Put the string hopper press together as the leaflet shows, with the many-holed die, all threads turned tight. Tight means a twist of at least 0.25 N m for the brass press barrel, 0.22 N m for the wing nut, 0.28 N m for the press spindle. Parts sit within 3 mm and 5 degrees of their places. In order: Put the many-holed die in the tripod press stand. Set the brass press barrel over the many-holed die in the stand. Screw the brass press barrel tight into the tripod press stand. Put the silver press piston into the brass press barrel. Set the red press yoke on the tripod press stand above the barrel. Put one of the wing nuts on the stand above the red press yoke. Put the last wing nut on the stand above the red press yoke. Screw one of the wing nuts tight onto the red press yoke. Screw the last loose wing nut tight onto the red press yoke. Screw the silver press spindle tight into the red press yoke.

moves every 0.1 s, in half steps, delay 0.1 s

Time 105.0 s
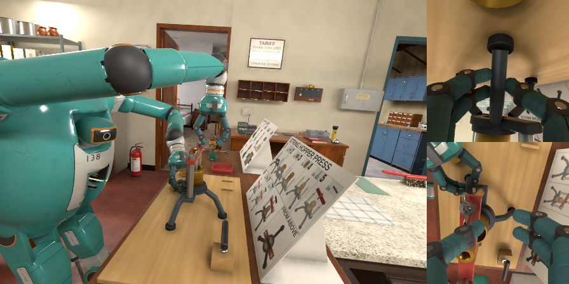C512 R502536408500600500599500513032t500476645i512525646m488525646e461491349 L484582413532566432590500543012t500515644i512486646m488486645e447528525

R458500529
R476500542500504502500t500503501i500496500m500496500
R489502530500536502500t500503501i500496500m500496500
R498502511500574502500t500501500i500496500m500496500
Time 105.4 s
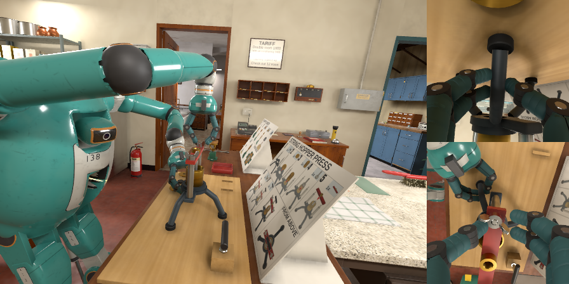C512 R495536414500600500600500502024t500480645i512521646m488521646e461490348 L484582413532566432590500543012t500515644i512486646m488486645e447528525

R502502500500590500500t500499500i500496500m500496500
R502504498500594500500i500496500m500496500
R502504498500594502500i500496500m500501500
R504504497500594502500i500496500
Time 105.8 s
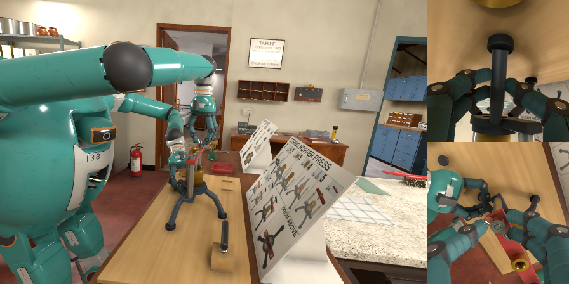C512 R495537414500600500578500438022t500479645i512517646m488519647e460489348 L484582413532566432590500543012t500515644i512486646m488486645e447528525

R503504495500594500500i500496500
R501502496500592500500i500496500
R501502496502592500500i500496500e497488494
R501502494502594500500t500507498i500496499m500495499
